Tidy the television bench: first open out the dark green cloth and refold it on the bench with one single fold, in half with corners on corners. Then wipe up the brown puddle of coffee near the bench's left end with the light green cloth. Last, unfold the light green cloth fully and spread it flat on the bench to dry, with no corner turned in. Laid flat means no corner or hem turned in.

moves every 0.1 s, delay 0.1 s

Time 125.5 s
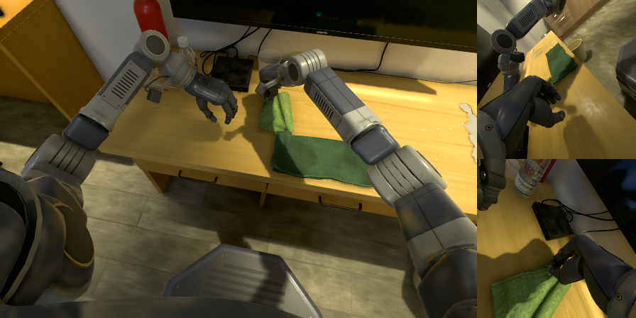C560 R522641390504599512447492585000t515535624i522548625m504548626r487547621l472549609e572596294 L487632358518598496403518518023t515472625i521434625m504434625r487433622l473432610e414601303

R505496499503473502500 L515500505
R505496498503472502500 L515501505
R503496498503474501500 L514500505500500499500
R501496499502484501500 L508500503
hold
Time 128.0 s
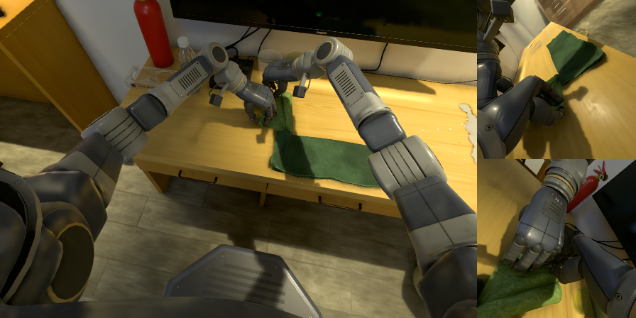C560 R524639390493598516414486549000t515536624i522549625m504548626r487547621l472549609e570592297 L516647369516599497403516519012t516467624i521441626m504441625r487441622l473440610e439596317

Lt499495500i500506500m500505500r500505500l500506499
Lt500495500i500506500m500505500r500506500l500505500
Lt500495500i500507499m500501500r500506499l500504500
Lt500494500i500507499m500499500r500507499l500504500
R500500499 Lt500493499i500507498
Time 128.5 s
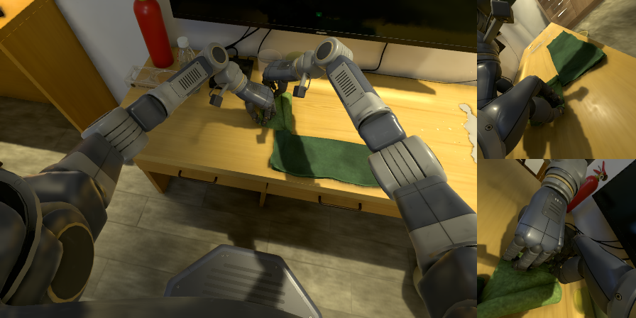C560 R524639390493598516414486549000t515536624i522549625m504548626r487547621l472549609e570592297 L516647369516599498403517519003t515463625i521447626m504445625r487448622l472448609e439597317

Lt501491498m500502500l500502500
Lt502479492i498513495m500506498
Lt504468485i497519492m501509497r502505498
Lt505464482i497521491m501509496r502505498
hold
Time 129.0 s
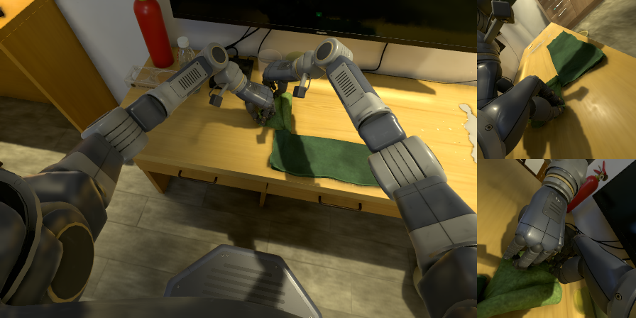C560 R524639390493598516414486548000t515536624i522549625m504548626r487547621l472549609e570593297 L516647369516599498403516519000t515462625i522448626m504448625r488453622l472451609e439597317

hold
L498503498
R501498500 L499496499
R502497501 L501489499
R504495502 L504483499
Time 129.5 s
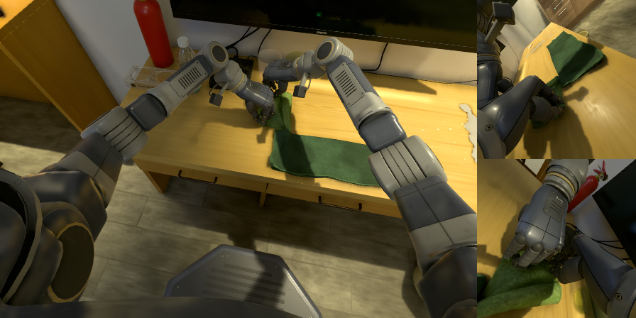C560 R524639390493598516414486549000t515536624i522549625m504548626r487547621l472549609e571592297 L516646369516599497403516519000t515461625i522448626m504448624r488454621l472451609e439596316

R507493501 L507480499
R512490500 L512480498500499500500r500502499
R516488499 L516481497500498500500
R519485499 L519481497500498500500
R520485499 L519482497500498500500
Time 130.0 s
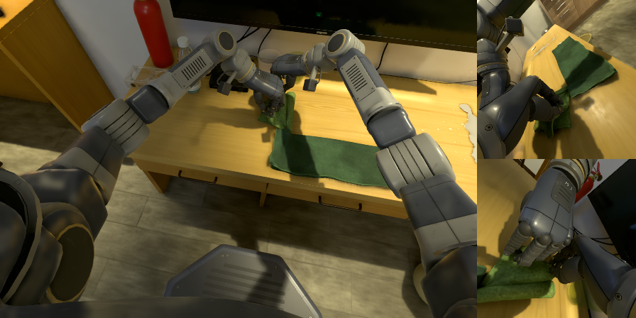C560 R530635391493598516414486549000t515536624i522549625m504548626r487547621l472549609e573591297 L522636368516599497403516517000t515461625i522448626m504449624r488455621l472451609e440593318

R513490498e508494501 L512488498
hold
hold
L499500499
hold
